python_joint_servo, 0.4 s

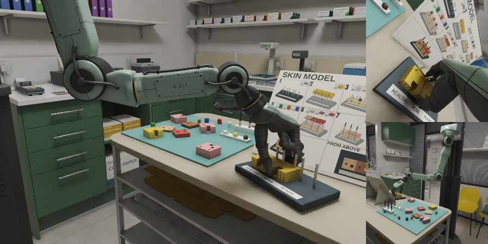R joints 50 5 92 3 -56 -37, 441 -423 50, -13 -33 -93, 94 -35 -1, 51, tips 20 20 149, 31 89 150, 8 90 150, -13 51 68. Torso joints 813. Base. Camera -218 -681 347, 71 65 -27, 67 -74 1
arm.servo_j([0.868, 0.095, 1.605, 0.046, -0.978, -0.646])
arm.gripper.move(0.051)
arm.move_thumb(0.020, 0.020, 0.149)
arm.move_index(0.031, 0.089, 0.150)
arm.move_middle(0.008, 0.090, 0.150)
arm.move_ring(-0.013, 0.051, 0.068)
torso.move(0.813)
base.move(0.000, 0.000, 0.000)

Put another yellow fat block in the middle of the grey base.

arm.servo_j([0.869, 0.095, 1.605, 0.047, -0.977, -0.647])
arm.gripper.move(0.068)
arm.move_thumb(0.020, 0.010, 0.149)
arm.move_index(0.031, 0.100, 0.150)
arm.move_middle(0.008, 0.100, 0.150)
arm.move_ring(-0.013, 0.049, 0.074)
